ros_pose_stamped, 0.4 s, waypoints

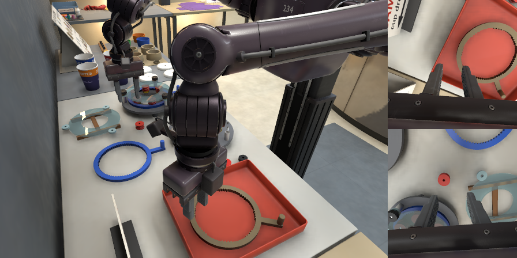R 579 -143 134, 0 0 -100, 100 0 0, 46. L 565 336 133, 0 0 -100, -92 -38 0, 30. Base. Camera 694 588 519, -35 -73 -59, -90 43 1
right_pose: {position: {x: 0.5794, y: -0.1428, z: 0.1343}, orientation: {x: 0.706, y: 0.708, z: 0.001, w: 0.001}}
right_gripper: {position: 0.0457}
left_pose: {position: {x: 0.5649, y: 0.3359, z: 0.1332}, orientation: {x: 0.831, y: -0.556, z: 0.000, w: 0.000}}
left_gripper: {position: 0.0301}
base: {forward: 0.0000, left: 0.0000, turn_left: 0.000}

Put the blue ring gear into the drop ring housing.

right_pose: {position: {x: 0.5838, y: -0.1428, z: 0.1303}, orientation: {x: 0.708, y: 0.706, z: -0.002, w: 0.002}}
left_pose: {position: {x: 0.5694, y: 0.3360, z: 0.1312}, orientation: {x: 0.833, y: -0.554, z: 0.003, w: 0.001}}
base: {forward: 0.0544, left: -0.0018, turn_left: 0.000}
